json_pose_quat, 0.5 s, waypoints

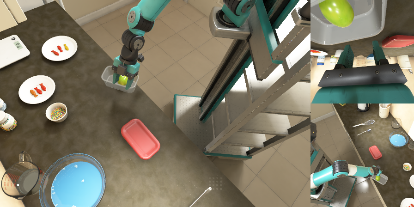R 693 241 1002, 21 43 -88, -93 37 -4, 50. Camera 582 713 1696, -4 -49 -87, -99 -6 8
{"arm": {"position": [0.693, 0.241, 1.002], "rotation": [0.214, -0.548, 0.800, 0.122], "gripper": 0.050}}

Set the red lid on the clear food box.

{"arm": {"position": [0.655, 0.358, 0.995], "rotation": [0.353, -0.407, 0.832, 0.132], "gripper": 0.037}}
